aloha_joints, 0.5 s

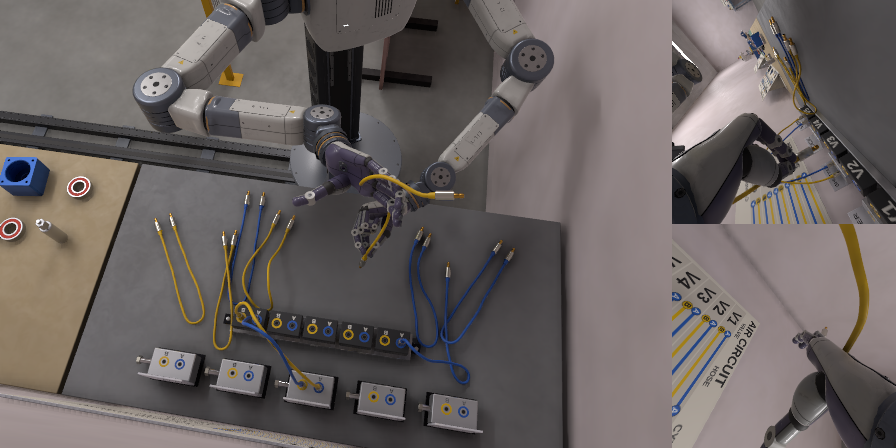R joints 94 55 -88 113 -20 -59 5, 672 -265 471, 72 -60 36, 58 80 17, 96, tips 15 -36 107, 21 129 108, 4 130 109, -13 130 105, -31 125 84. L joints 77 11 -99 73 6 13 -13, 629 -195 135, 76 -61 -21, 64 77 5, 0, tips 15 -36 125, 23 -45 124, 6 -50 126, -10 -41 61, -22 -40 56. Torso joints 709. Base. Camera 962 -377 1184, -36 12 -92, 34 94 -1
[1.348, 0.196, -1.736, 1.281, 0.104, 0.218, -0.218, 0.00, 0.015, -0.036, 0.125, 0.023, -0.045, 0.124, 0.006, -0.050, 0.126, -0.010, -0.041, 0.061, -0.022, -0.040, 0.056, 1.640, 0.958, -1.538, 1.973, -0.356, -1.036, 0.086, 1.00, 0.015, -0.036, 0.107, 0.021, 0.129, 0.108, 0.004, 0.130, 0.109, -0.013, 0.130, 0.105, -0.031, 0.125, 0.084, 0.709, 0.000, 0.000, 0.000]

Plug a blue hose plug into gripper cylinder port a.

[1.347, 0.196, -1.735, 1.280, 0.104, 0.219, -0.219, 0.00, 0.016, -0.045, 0.122, 0.023, -0.043, 0.123, 0.006, -0.045, 0.123, -0.010, -0.041, 0.062, -0.021, -0.040, 0.055, 1.634, 0.944, -1.533, 1.863, -0.380, -0.945, 0.127, 1.00, 0.015, -0.036, 0.107, 0.021, 0.130, 0.107, 0.004, 0.130, 0.109, -0.013, 0.130, 0.105, -0.030, 0.124, 0.084, 0.709, 0.000, 0.000, 0.000]
